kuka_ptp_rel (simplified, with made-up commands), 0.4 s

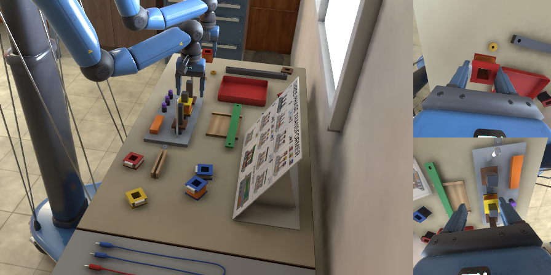R joints -42 14 90 0 -104 -52, 406 81 941, 0 0 -100, -100 -8 0, 71. L joints 41 9 90 0 -97 -128, 395 487 898, 1 1 -100, 100 5 1, 55. Torso joints 801. Base. Camera 648 -1117 1672, -12 79 -61, 98 17 4

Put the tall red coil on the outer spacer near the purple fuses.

R: PTP_REL {A1 11.96, A2 -1.08, A3 1.54, A4 0.24, A5 -0.47, A6 -26.69}
L: PTP_REL {A1 -12.44, A2 -2.52, A3 8.89, A4 -0.02, A5 -6.12, A6 11.60}
L: GRIP(45.0)
